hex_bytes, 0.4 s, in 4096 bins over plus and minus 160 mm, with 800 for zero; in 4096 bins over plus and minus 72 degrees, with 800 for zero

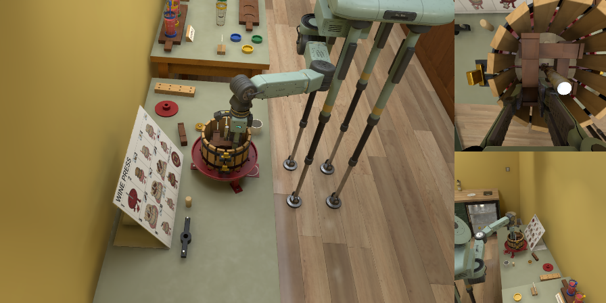R 93 996 929, -3 100 -6, 2 6 100, 25. Base. Camera 1180, 5 74 67, 100 -6 0

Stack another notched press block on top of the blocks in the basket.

8017F982C800800800FF1800800800
